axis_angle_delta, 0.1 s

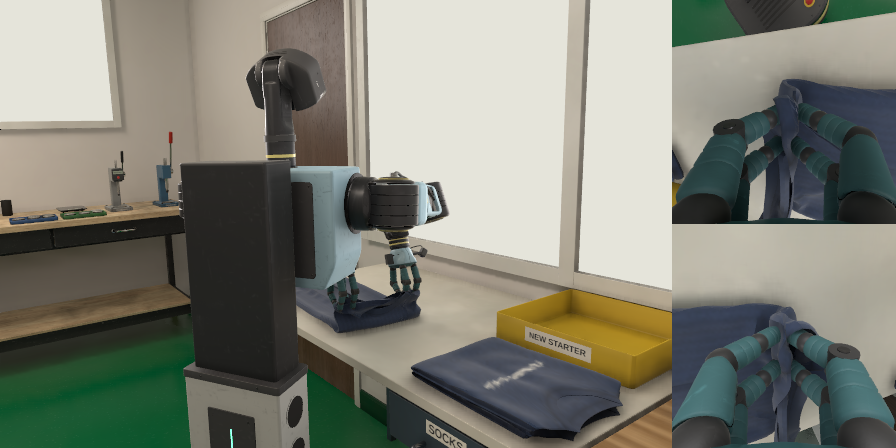R 550 -104 74, -17 -22 -96, -58 -76 28, 0, tips 19 -9 131, 19 7 132, -19 7 132, -19 -9 132. L 387 21 74, -17 -22 -96, 58 77 -28, 1, tips 19 16 129, 19 -1 130, -19 -5 131, -19 11 130. Base. Camera -876 -578 532, 89 44 -16, 44 -90 -3

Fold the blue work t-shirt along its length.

right position: 1.1 1.5 0.1; rotation: -0.95 0.31 0.01 2.3; thumb: 0.0 2.9 -1.9; index: 0.0 -4.3 -3.5; middle: 0.0 -4.0 -3.3; ring: 0.0 4.1 -3.3
left position: 1.3 1.8 0.2; rotation: -0.86 0.52 0.00 2.9; gripper: 0.0; thumb: 0.0 -2.5 -1.3; index: 0.0 3.4 -3.0; middle: 0.0 3.9 -3.3; ring: 0.0 -3.9 -2.9
base: 0.0 0.0 0.0
